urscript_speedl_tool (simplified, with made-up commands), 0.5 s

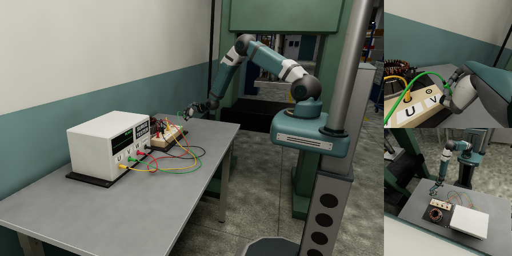R -41 460 1441, -61 79 6, -23 -25 94, 2, tips 18 34 106, 18 57 108, 7 45 63. Base. Camera 572, 1 34 94, 100 -2 0

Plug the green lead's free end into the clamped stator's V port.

speedl(in_tool([0.073, 0.039, 0.051, -0.04, 0.52, 0.46]), a=5)
rq_move(254)
set_thumb([0.000, 0.000, 0.000])
set_index([0.000, 0.000, 0.000])
set_middle([0.000, 0.000, 0.000])
set_base([0.000, 0.000, 0.000])
